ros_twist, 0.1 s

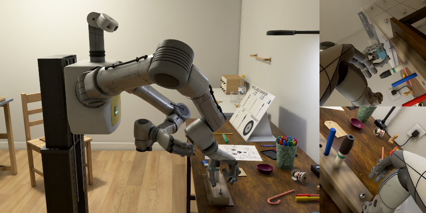R 547 -233 84, 0 0 -100, 94 34 0, 52, tips 13 17 134, 26 84 135, 7 85 135, -11 43 71. L 439 -79 150, 97 8 -21, -8 100 -1, 42, tips 14 -22 134, 25 -80 135, 6 -80 135, -11 -80 131. Base. Camera 368 -1306 622, -4 97 -23, 100 4 -1

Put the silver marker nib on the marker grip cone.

right_twist: {linear: {x: -0.022, y: -0.009, z: -0.082}, angular: {x: 0.00, y: 0.01, z: 0.09}}
right_gripper: {position: 0.044}
right_thumb: {thumb_x: 0.010, thumb_y: 0.030, thumb_z: 0.000}
right_index: {index_x: 0.000, index_y: -0.030, index_z: 0.000}
right_middle: {middle_x: 0.000, middle_y: -0.030, middle_z: 0.000}
right_ring: {ring_x: 0.000, ring_y: 0.000, ring_z: 0.000}
left_twist: {linear: {x: 0.000, y: 0.000, z: 0.000}, angular: {x: 0.00, y: 0.00, z: 0.00}}
left_gripper: {position: 0.042}
left_thumb: {thumb_x: 0.000, thumb_y: 0.000, thumb_z: 0.000}
left_index: {index_x: 0.000, index_y: 0.000, index_z: 0.000}
left_middle: {middle_x: 0.000, middle_y: 0.000, middle_z: 0.000}
left_ring: {ring_x: 0.000, ring_y: 0.000, ring_z: 0.000}
cmd_vel: {linear: {x: 0.000, y: 0.000}, angular: {z: 0.00}}
